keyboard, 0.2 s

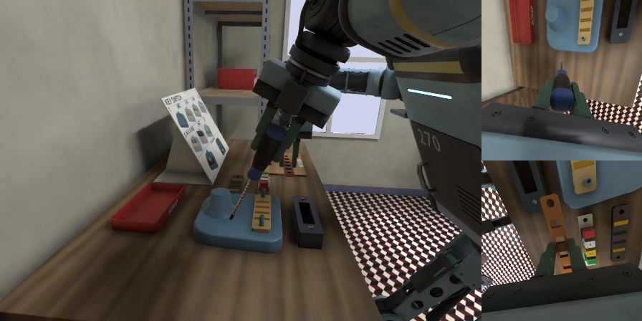R 136 253 765, 1 100 1, -100 1 9, 23. L 47 123 443, -36 91 21, 87 41 -29, 29. Base. Camera 364, 1 31 95, 100 -2 0

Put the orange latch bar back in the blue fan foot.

R> a22 r2 s41 x23 L> x29
